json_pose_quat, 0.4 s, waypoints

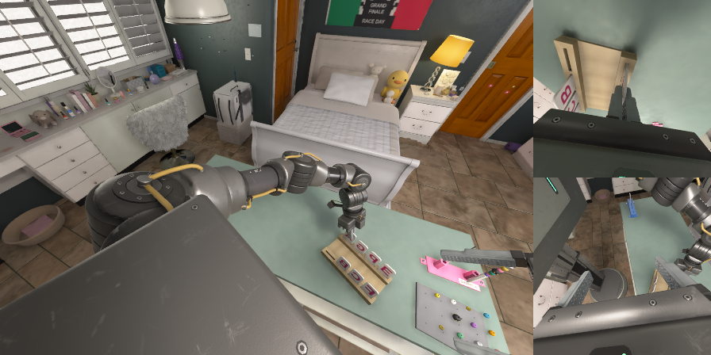R 350 -83 486, -27 72 -64, 91 41 8, 110. L 601 85 78, -3 -34 -94, 99 -11 0, 3. Base. Camera 104 59 796, 46 51 -72, 74 -67 0
{"right": {"position": [0.350, -0.083, 0.486], "rotation": [0.334, -0.479, -0.770, -0.258], "gripper": 0.110}, "left": {"position": [0.601, 0.085, 0.078], "rotation": [0.116, 0.733, 0.658, -0.126], "gripper": 0.003}, "base": [0.000, 0.000, 0.000]}

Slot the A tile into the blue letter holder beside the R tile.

{"right": {"position": [0.349, -0.083, 0.486]}, "left": {"position": [0.599, 0.093, 0.151], "rotation": [0.109, 0.771, 0.613, -0.134], "gripper": 0.000}}
